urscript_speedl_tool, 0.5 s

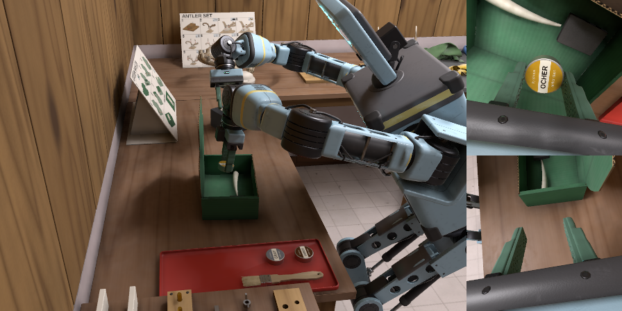R -11 592 1415, 10 75 -66, -99 1 -14, 48. L -15 673 1160, -15 99 -6, 22 -2 -97, 46. Base. Camera 791, 0 49 87, 100 -1 0

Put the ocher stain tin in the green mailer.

speedl(in_tool([0.000, 0.000, 0.000, 0.00, 0.00, 0.00]), a=5) # right
rq_move(143) # right
speedl(in_tool([-0.001, -0.115, 0.006, 0.08, 0.05, 0.32]), a=5) # left
rq_move(170) # left
set_base([0.000, 0.000, 0.000])
